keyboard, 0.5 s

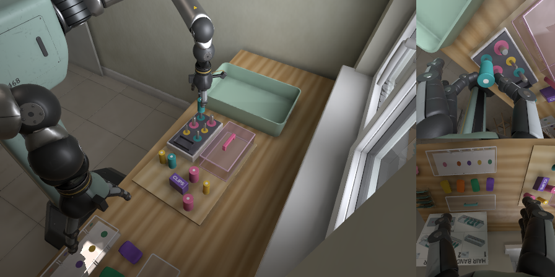R -224 586 250, 0 100 0, 47 0 88, 126, tips 0 -75 145, 23 74 147, 0 74 147, -23 74 147. L 3 759 839, -1 100 2, 20 2 -98, 26, tips 0 23 145, 23 -80 144, 0 -20 146, -23 -80 144. Base. Camera 923, 3 77 64, 100 -4 0

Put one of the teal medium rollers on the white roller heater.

L> f34 x14
